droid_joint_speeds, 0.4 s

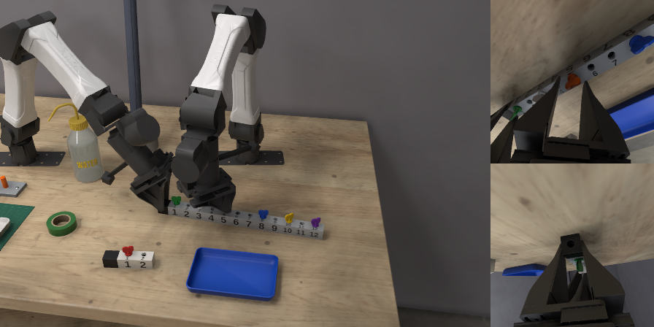R joints 58 21 109 13 80 -14, 278 94 20, 15 59 -79, -97 25 0, 25. L joints 20 7 115 58 90 -40, 313 240 45, 1 0 -100, 86 51 1, 32. Camera 1117 256 710, -82 3 -57, 3 100 1

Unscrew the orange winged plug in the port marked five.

[0.00, 0.00, 0.00, 0.00, 0.00, 0.00, 0.81, 0.14, -0.28, 0.29, -0.01, 0.00, -1.84, 0.57]
